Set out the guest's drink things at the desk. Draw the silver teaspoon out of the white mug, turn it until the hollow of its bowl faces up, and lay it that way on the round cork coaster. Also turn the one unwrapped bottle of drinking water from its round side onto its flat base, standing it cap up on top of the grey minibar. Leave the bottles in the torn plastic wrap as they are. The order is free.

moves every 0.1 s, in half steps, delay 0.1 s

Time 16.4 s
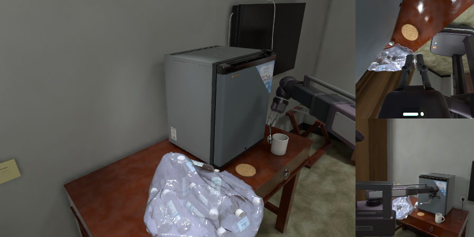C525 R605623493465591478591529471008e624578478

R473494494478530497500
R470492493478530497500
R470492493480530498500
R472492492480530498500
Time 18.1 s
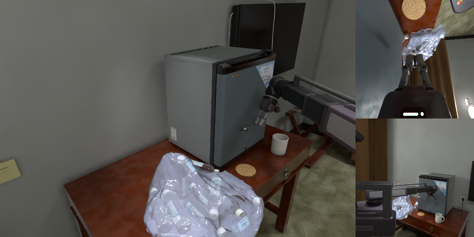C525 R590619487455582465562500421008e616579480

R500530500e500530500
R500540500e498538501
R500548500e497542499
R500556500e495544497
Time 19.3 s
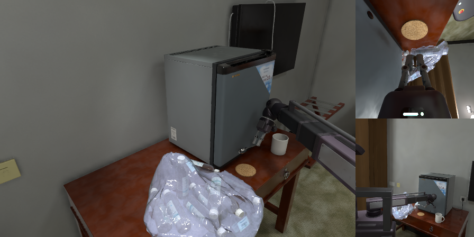C525 R590648487456583466562500421008e615607479

R500552500e498542501
R500554500e497542499
R500554500e498542501
R498552501e498542501
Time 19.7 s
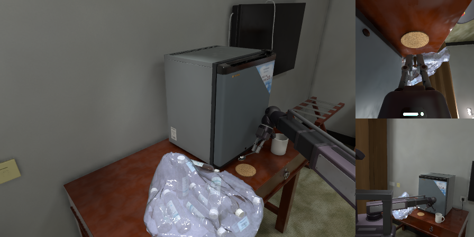C525 R590658487456583466562500421008e615617479

R498550501e498542501
R500550500e500542500
R500548500e501542502
R500542500e503542503
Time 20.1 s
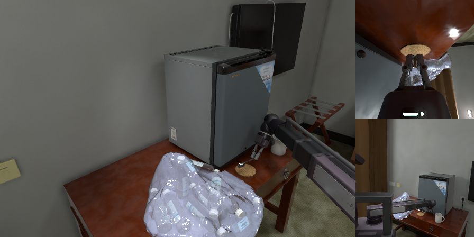C525 R590668487456583465562500421008e615627479

R500532500e503536503
R500518500e501520502
R500506500
hold
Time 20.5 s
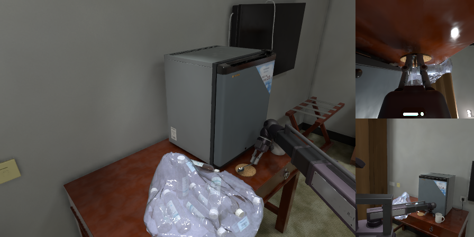C525 R590672487455582465562500421008e616632480

hold
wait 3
R500504500
R500506500
R500506500
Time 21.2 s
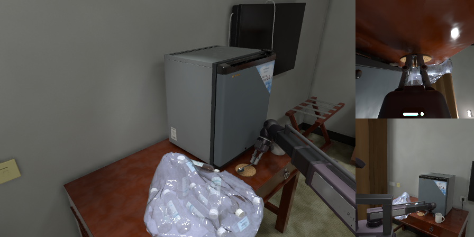C525 R590673487455582465562500421008e616633480

R500506500
R500508500
R500510500
R500508500
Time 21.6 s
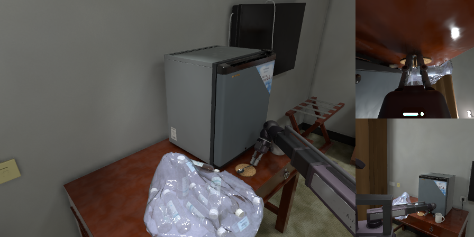C525 R590674487455582465562500421008e616635480

R500500500
hold
hold
hold
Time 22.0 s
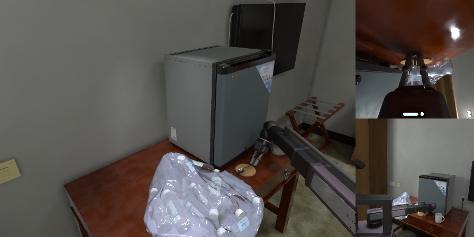C525 R590674487455582465562500421008e616634480

hold
R500500500500500500520
hold
hold
R498500501
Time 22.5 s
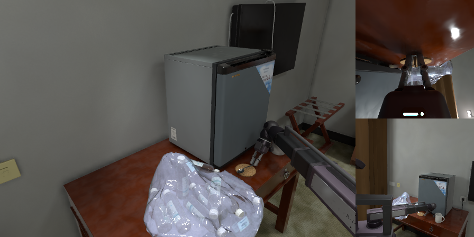C525 R590674487455582465562500421018e616634480

hold
hold
hold
hold
R500496500
